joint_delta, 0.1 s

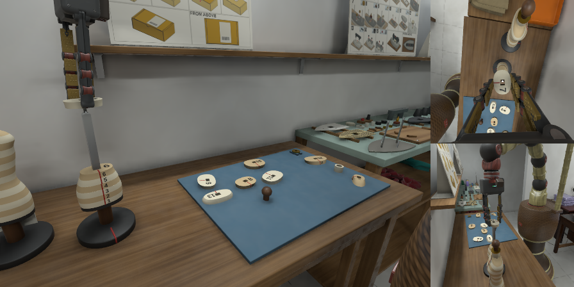R joints -34 30 17 63 5 67 119, 619 428 300, 0 9 -100, 100 6 1, 41. Torso joints 180. Camera 148 473 355, 76 -55 -34, -58 -81 1

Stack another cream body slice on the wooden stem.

R500502507505500486499496
